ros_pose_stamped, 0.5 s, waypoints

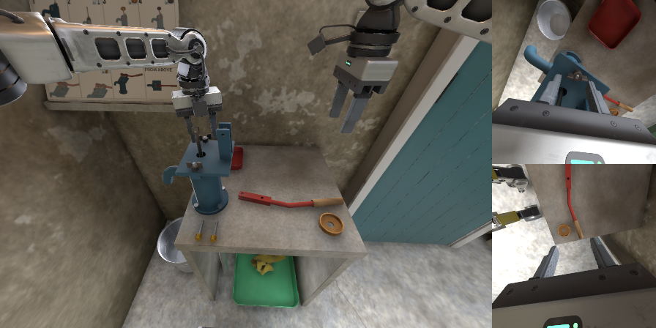R 480 -184 319, 0 0 -100, 100 1 0, 60. L 538 144 232, -1 0 -100, 40 -92 -1, 48. Base. Head 3 41. Camera 124 4 494, 75 4 -66, 5 -100 0
right_pose: {position: {x: 0.4805, y: -0.1840, z: 0.3192}, orientation: {x: 0.702, y: 0.712, z: -0.001, w: 0.002}}
right_gripper: {position: 0.0602}
left_pose: {position: {x: 0.5385, y: 0.1440, z: 0.2319}, orientation: {x: -0.979, y: -0.205, z: 0.003, w: 0.003}}
left_gripper: {position: 0.0478}
base: {forward: 0.0000, left: 0.0000, turn_left: 0.000}
head: {pan: 0.049, tilt: 0.720}

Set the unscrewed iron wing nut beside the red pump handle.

right_pose: {position: {x: 0.4806, y: -0.1841, z: 0.3191}, orientation: {x: 0.702, y: 0.712, z: -0.001, w: 0.002}}
left_pose: {position: {x: 0.5495, y: 0.1462, z: 0.2275}, orientation: {x: -0.979, y: -0.205, z: 0.003, w: 0.002}}
base: {forward: 0.0001, left: 0.0000, turn_left: 0.000}
head: {pan: 0.049, tilt: 0.718}
